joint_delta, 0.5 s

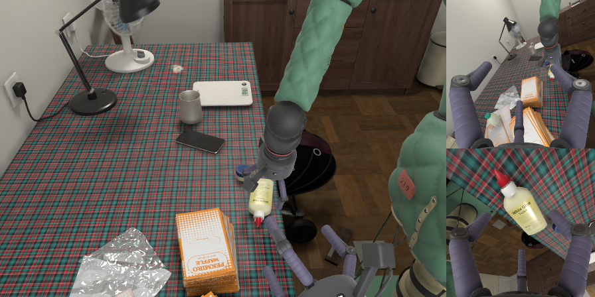R joints -13 37 34 88 125 -38 -18, 496 -79 61, 6 -17 -98, 98 -17 9, 102. L joints 37 28 19 90 62 84 35, 523 254 309, 31 -95 -7, -95 -31 1, 102. Torso joints 237. Camera 608 555 722, 0 -77 -64, -100 1 -1

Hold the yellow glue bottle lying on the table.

R522536515472460518523500
